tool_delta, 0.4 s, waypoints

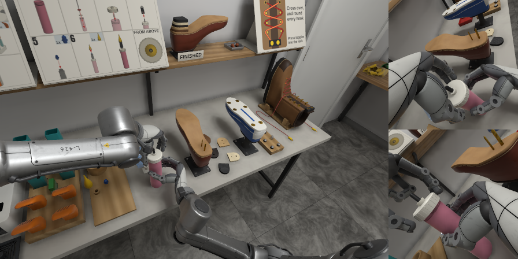R -96 603 455, -91 13 40, 40 1 92, 40, tips 13 19 134, 25 74 136, 7 75 135, -11 76 131. L -101 534 451, -1 100 -1, -46 -1 -89, 63, tips 12 -11 134, 25 -91 135, 7 -90 136, -11 -43 71. Base. Camera 713, 5 67 74, 100 -7 0

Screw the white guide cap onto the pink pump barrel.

R500500501500500500485t501531492i499484495m499492498r500495498 L500499501501501414501t500500500i500500500m500500500r500500500 B500500500
